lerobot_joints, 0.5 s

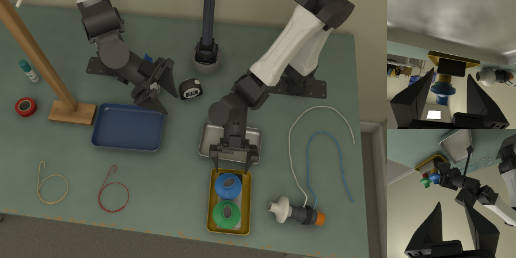R joints 31 -18 108 39 56 -23, 303 -58 241, 26 81 -53, -95 32 2, 50. L joints 42 0 135 1 126 30, 386 117 51, 81 5 -58, -5 100 2, 75. Camera 705 73 982, -42 -8 -91, -14 99 -2
{"right_j1.pos": 31.3, "right_j2.pos": -17.7, "right_j3.pos": 108.1, "right_j4.pos": 38.9, "right_j5.pos": 56.3, "right_j6.pos": -22.9, "right_grip.pos": 66, "left_j1.pos": 41.9, "left_j2.pos": -0.2, "left_j3.pos": 135.1, "left_j4.pos": 0.6, "left_j5.pos": 125.7, "left_j6.pos": 29.5, "left_grip.pos": 99}

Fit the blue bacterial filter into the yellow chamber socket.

{"right_j1.pos": 31.3, "right_j2.pos": -17.7, "right_j3.pos": 108.1, "right_j4.pos": 38.9, "right_j5.pos": 56.3, "right_j6.pos": -22.9, "right_grip.pos": 66, "left_j1.pos": 46.3, "left_j2.pos": -11.8, "left_j3.pos": 123.5, "left_j4.pos": 25.9, "left_j5.pos": 128.7, "left_j6.pos": 33.9, "left_grip.pos": 99}
